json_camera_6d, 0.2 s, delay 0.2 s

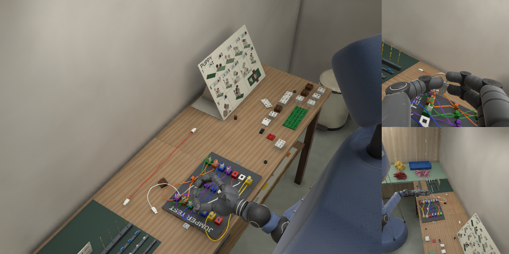R 14 218 1618, -82 -31 48, 47 -84 27, 5, tips 0 -15 158, 15 10 157, -15 15 161. Base. Camera 1445, -1 -72 -69
{"arm": {"position": [0.014, 0.218, 1.618], "rotation": [-0.322, -0.448, -0.834, 0.473, -0.839, 0.269], "gripper": 0.005, "thumb": [0.000, -0.015, 0.158], "index": [0.015, 0.010, 0.157], "middle": [-0.015, 0.015, 0.161]}, "base": [0.000, 0.000, 0.000]}

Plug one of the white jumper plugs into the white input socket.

{"arm": {"position": [0.023, 0.264, 1.661], "rotation": [-0.305, -0.504, -0.808, 0.521, -0.799, 0.301], "gripper": 0.000, "thumb": [0.000, -0.010, 0.155], "index": [0.015, 0.010, 0.157], "middle": [-0.015, 0.008, 0.157]}, "base": [0.000, 0.000, 0.000]}
